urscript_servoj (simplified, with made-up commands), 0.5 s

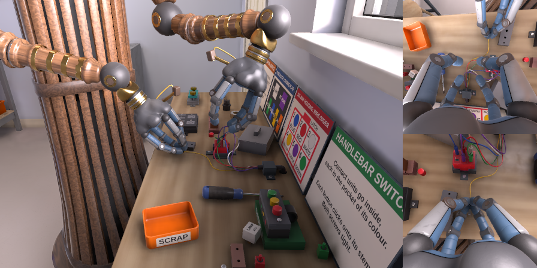R joints -55 -16 3 92 6 -38 127, 374 137 859, 34 51 -79, 28 -86 -43, 5, tips 0 -12 180, 11 -1 181, 2 13 181, -12 -1 181. L joints -12 2 24 95 23 -109 3, 501 210 970, -15 -42 -90, -97 -10 21, 52, tips 0 36 179, 35 0 179, 0 -36 179, -36 0 179. Torso joints 685. Base. Camera 1069 -254 1275, -75 51 -43, 57 82 -1
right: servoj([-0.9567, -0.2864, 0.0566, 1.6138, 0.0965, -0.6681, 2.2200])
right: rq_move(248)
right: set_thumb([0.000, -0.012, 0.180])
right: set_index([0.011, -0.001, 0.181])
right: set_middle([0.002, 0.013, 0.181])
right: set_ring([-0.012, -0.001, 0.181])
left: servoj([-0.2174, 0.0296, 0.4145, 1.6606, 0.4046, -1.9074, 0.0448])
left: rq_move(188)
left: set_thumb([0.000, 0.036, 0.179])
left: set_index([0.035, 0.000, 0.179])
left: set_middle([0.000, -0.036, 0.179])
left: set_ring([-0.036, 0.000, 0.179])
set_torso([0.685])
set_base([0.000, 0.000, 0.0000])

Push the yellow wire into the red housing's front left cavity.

right: servoj([-1.0028, -0.3381, 0.2711, 1.7355, 0.3860, -0.7604, 1.8807])
right: rq_move(255)
right: set_thumb([0.000, -0.007, 0.177])
right: set_index([0.004, 0.001, 0.177])
right: set_middle([-0.001, 0.004, 0.176])
right: set_ring([-0.003, 0.002, 0.176])
left: servoj([-0.1981, 0.0672, 0.4417, 1.4571, 0.7189, -1.8673, -0.0015])
left: rq_move(187)
left: set_thumb([0.000, 0.035, 0.179])
left: set_ring([-0.035, 0.000, 0.179])
set_base([0.000, 0.000, -0.0004])
